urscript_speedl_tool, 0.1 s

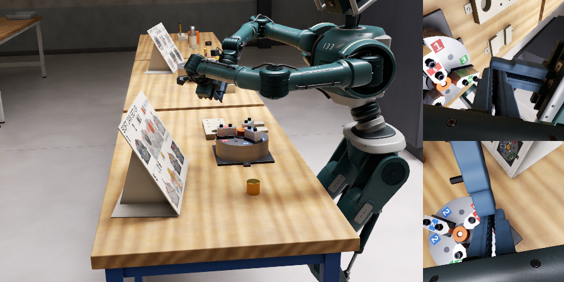R 13 484 1919, -26 77 -58, -91 1 42, 6. L 7 471 1897, 32 64 70, 26 -77 58, 6. Base. Camera 692, -1 32 95, 100 2 0

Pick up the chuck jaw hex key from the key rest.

speedl(in_tool([0.000, 0.000, 0.000, 0.00, 0.00, 0.00]), a=5) # right
rq_move(195) # right
speedl(in_tool([0.000, 0.000, 0.000, 0.00, 0.00, 0.00]), a=5) # left
rq_move(255) # left
set_base([0.000, 0.000, 0.00])
